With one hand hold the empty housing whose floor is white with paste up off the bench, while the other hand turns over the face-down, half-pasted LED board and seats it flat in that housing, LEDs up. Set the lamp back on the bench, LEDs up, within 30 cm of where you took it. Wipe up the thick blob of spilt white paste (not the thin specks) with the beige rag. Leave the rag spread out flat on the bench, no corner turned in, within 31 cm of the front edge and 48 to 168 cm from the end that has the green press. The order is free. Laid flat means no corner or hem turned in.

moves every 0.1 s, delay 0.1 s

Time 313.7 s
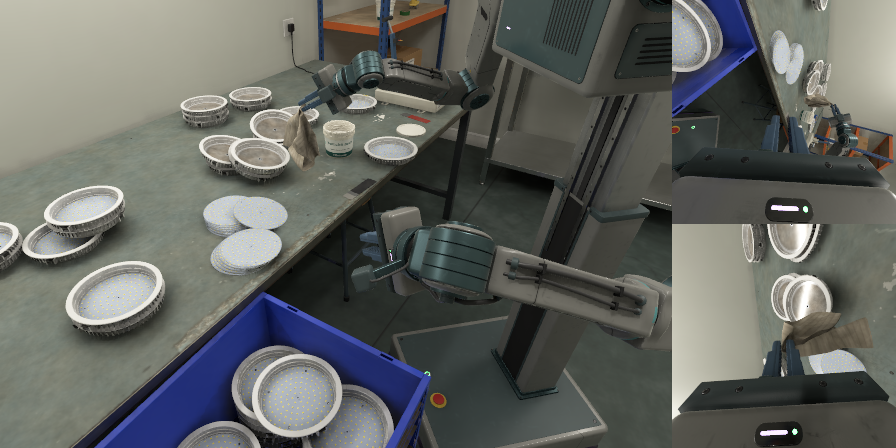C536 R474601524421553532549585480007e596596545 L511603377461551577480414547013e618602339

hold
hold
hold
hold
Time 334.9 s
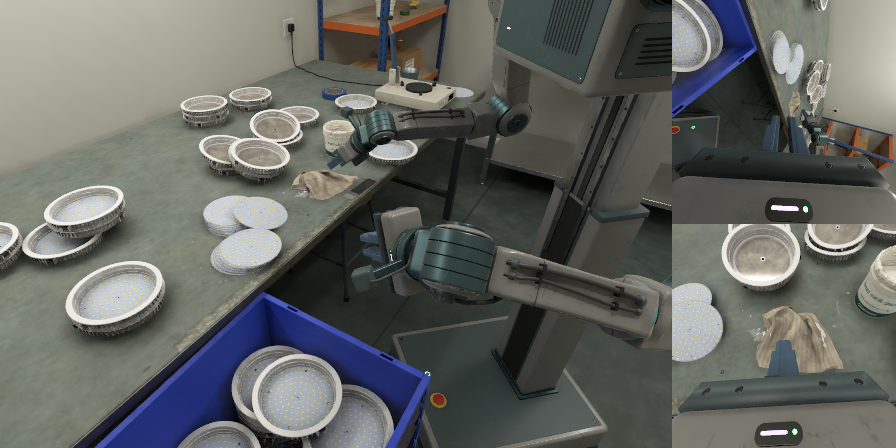C536 R493643517442571540556500583000e613604518 L511603377461551577480414547013e618602339

R463513513498500497500
R454517517497500496500
R450519518497500496500
R453520517497500497500
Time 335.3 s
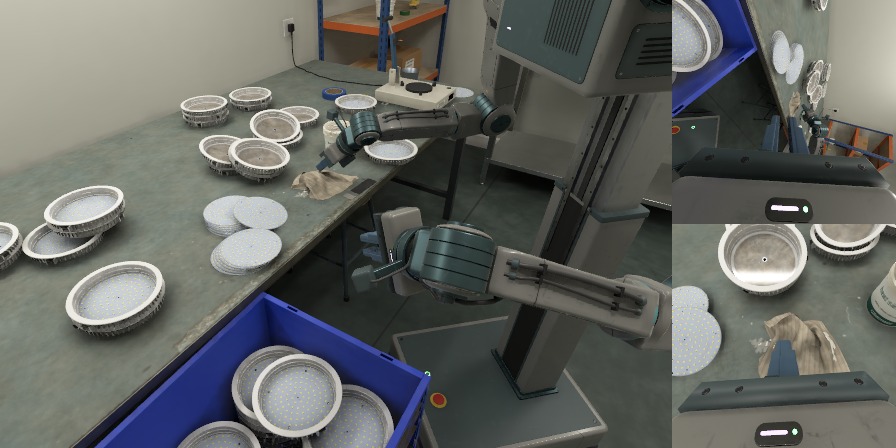C536 R483647520444573538556500583000e602605521 L511603377461551577480414547013e618602339

R460520515498500497500
R472520511
R483521507
R492521503
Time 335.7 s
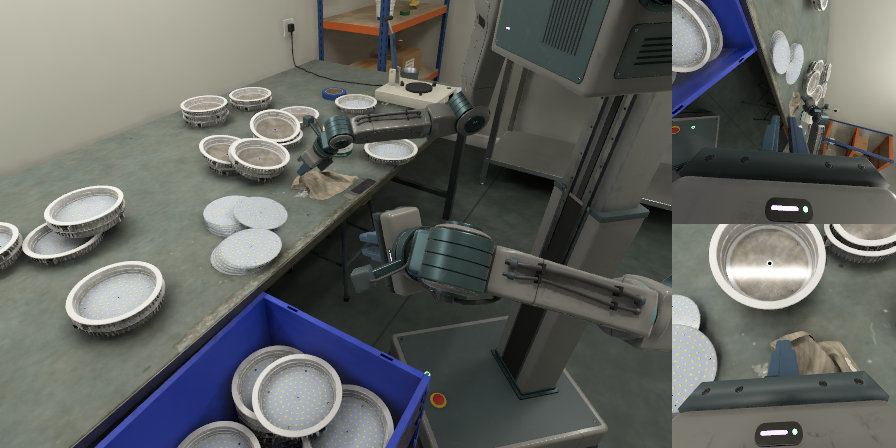C536 R469654525447576536556500583000e587605523 L511603378461551577480414547013e618602339

R497520501
R498515500
R497511499
R492506498
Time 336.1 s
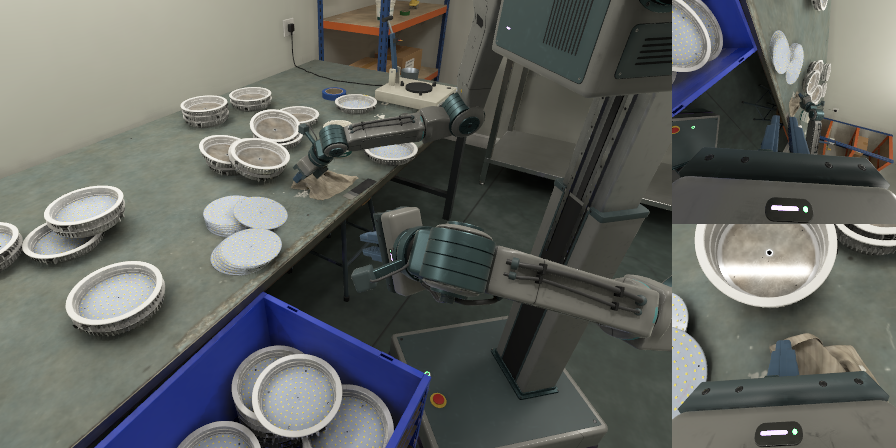C536 R466661526447576536556500583000e584606521 L511603377461551577480414547013e618602339

R487503498
R483501497
R481500497
R481501497
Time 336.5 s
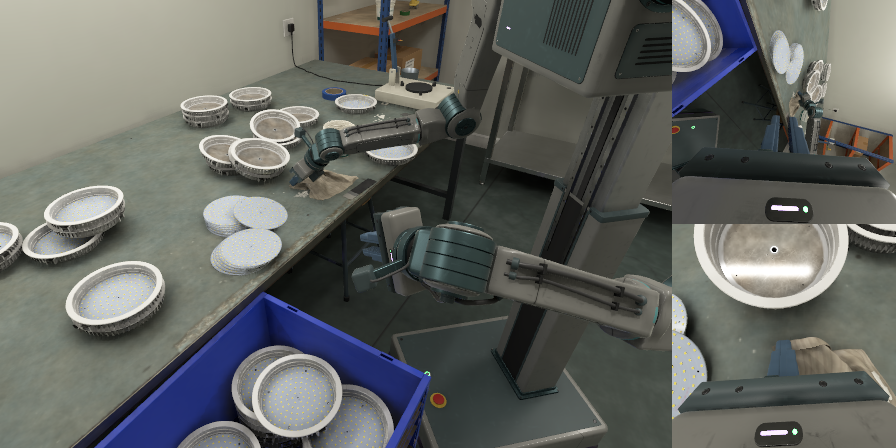C536 R463662525447576536556500583000e581606519 L511603377461551577480414547013e618602339

R481500497
R485496497
R490491498
R499485500
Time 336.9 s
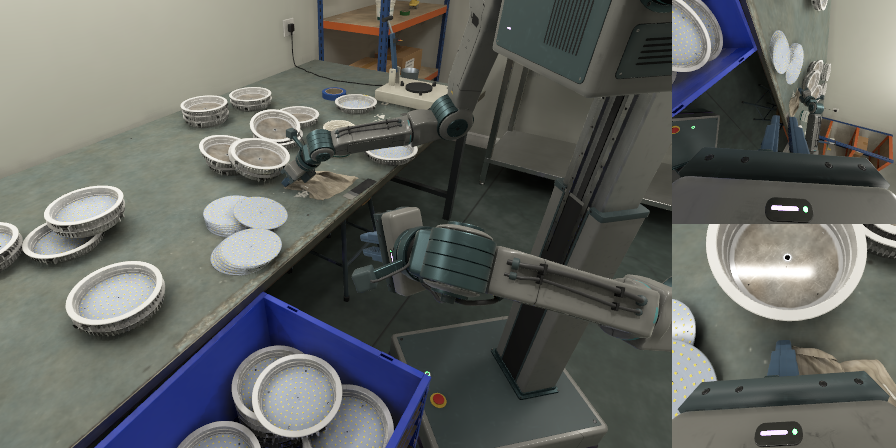C536 R457662524447576536556500583000e575606517 L511603377461551577480414547013e618602339

R508481502
R510484502
hold
R503495500
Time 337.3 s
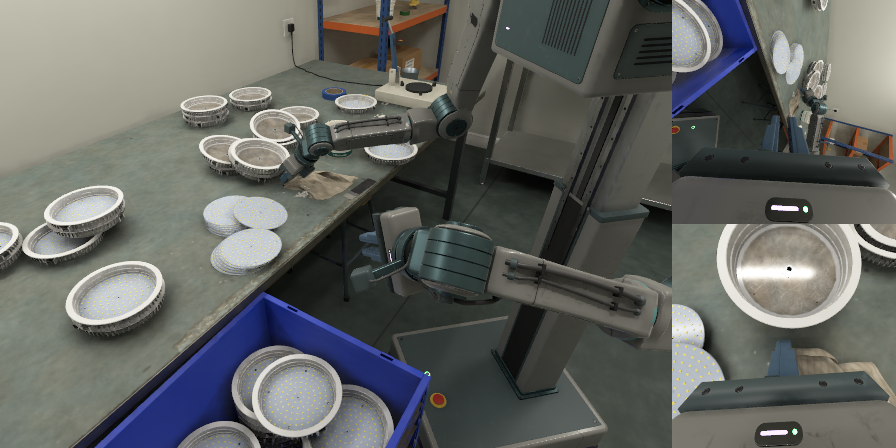C536 R458658524447577536556500583000e576606519 L511603377461551577480414547013e618602339

hold
hold
hold
R510500501
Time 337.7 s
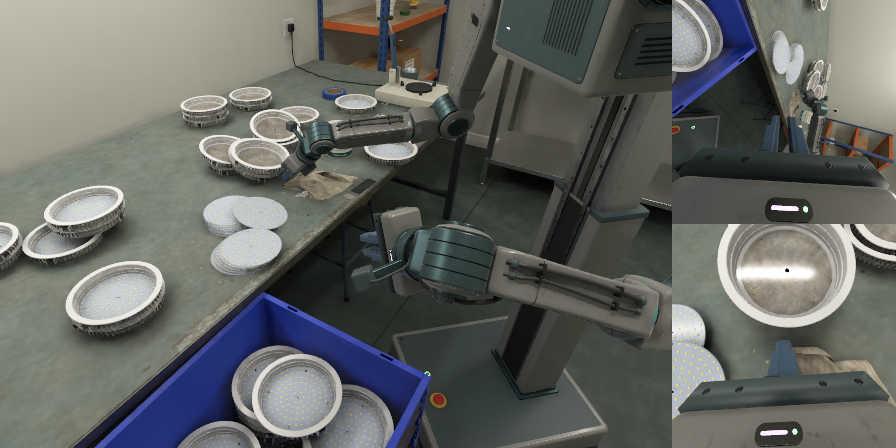C536 R458657524447576536556500583000e577606519 L511603377461551577480414547013e618602339

R517502502
R519509503
R514514502
R507516501
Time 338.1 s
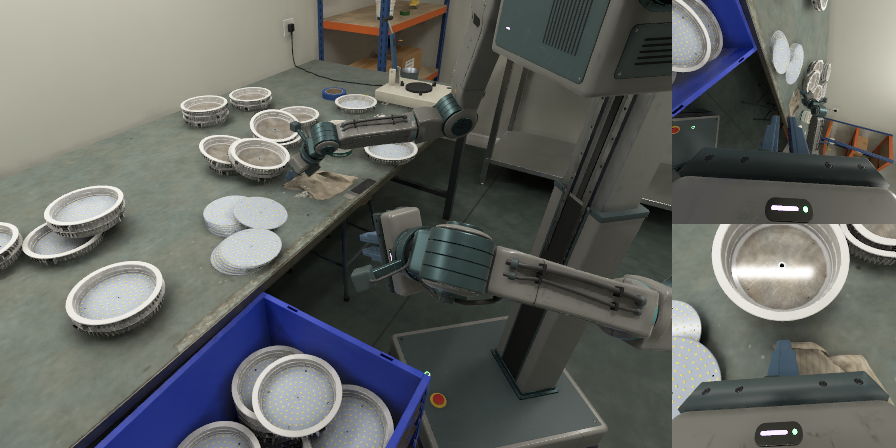C536 R462658525447576536556500583000e581606520 L511603377461551577480414547013e618602339

R502515500
R496510499 L500499500
R491505497
R487503496
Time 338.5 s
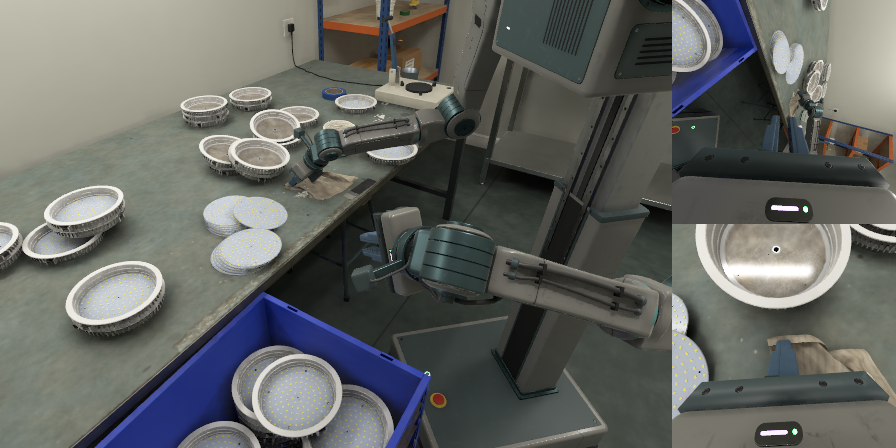C536 R463662525447576536556500583000e581606519 L511603377461551577480414547013e618602339

R482503495
R479503495
R479503494
R481501495
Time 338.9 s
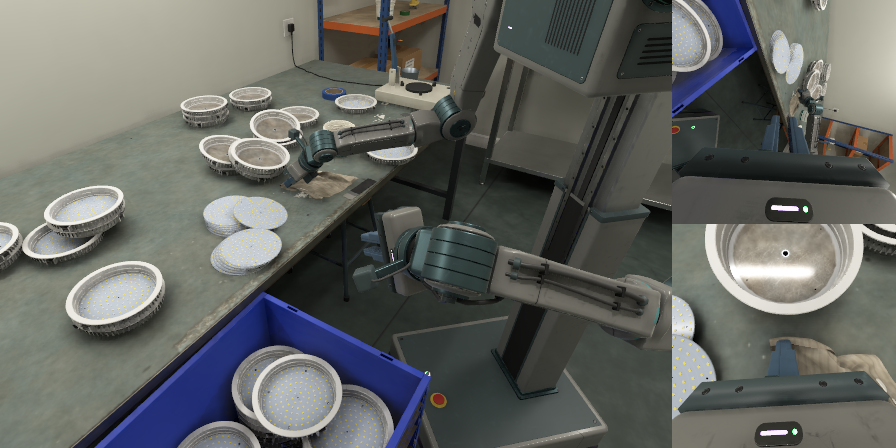C536 R459662524447576537556499583000e576606516 L511602377461551577480414547013e618602339

R485498496
R491490497
R500482498
R513474498
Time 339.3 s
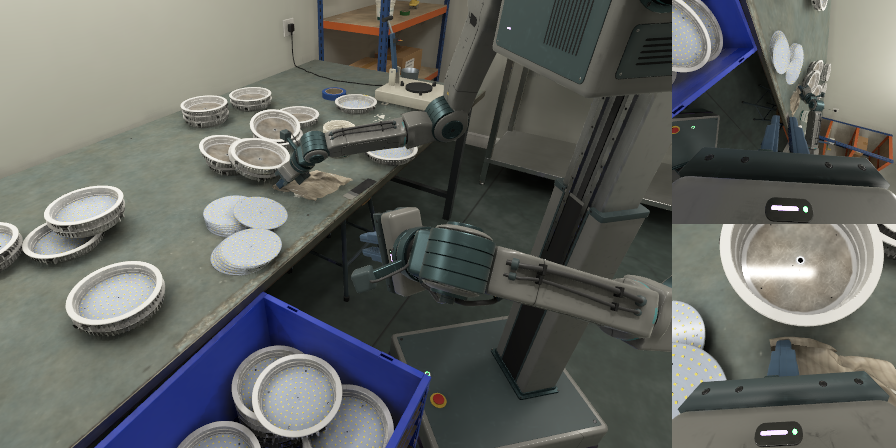C536 R454662522447576537556499583000e572606514 L511603377461551577480414547013e618602339

R529471497500500502500
R544473495501500502500
R555475493502500503500
R561477492502500503500
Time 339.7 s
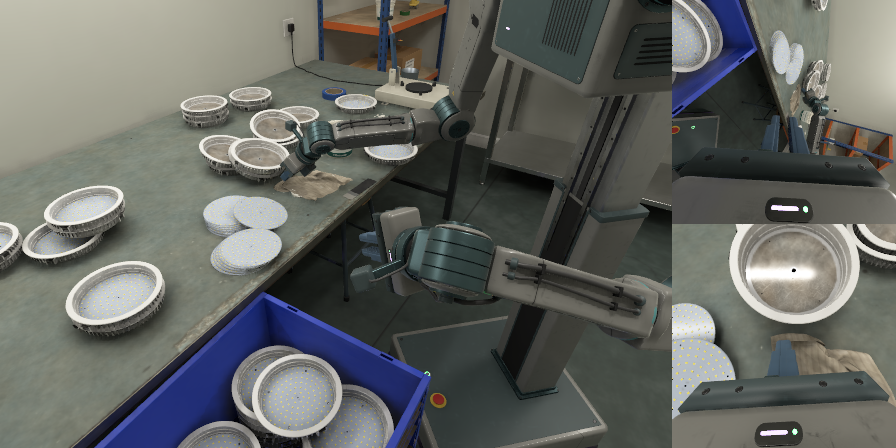C536 R462653521446576537556500583000e583607517 L511603377461551577480414547013e618602339

R563478492503500503500
R562479492502500503500
R559480492502500503500
R549483494502500503500
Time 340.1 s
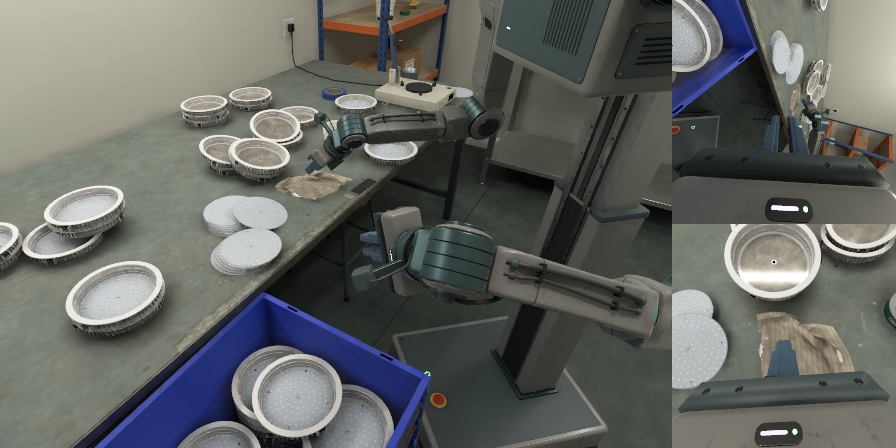C536 R479647519444573538556500583000e599606518 L511603377461551577480414547013e618602339

R536487496
R521492498
hold
hold
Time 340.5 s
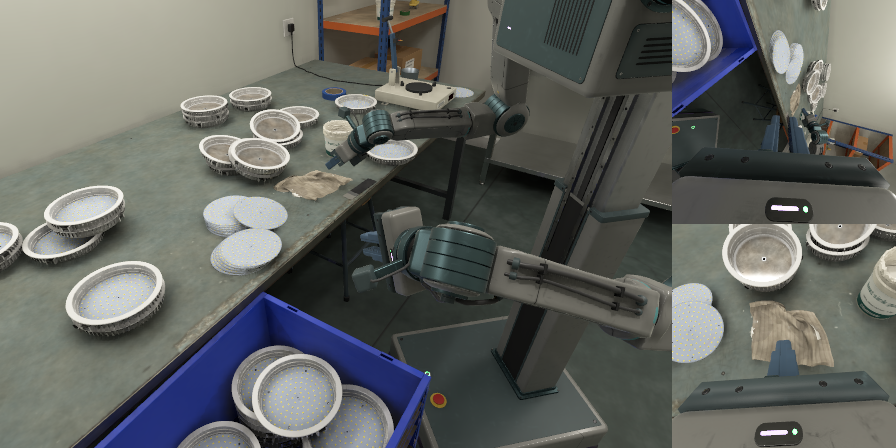C536 R493643517442571539556500583000e612604518 L511602377461551577480414547013e618602339

hold
hold
hold
hold
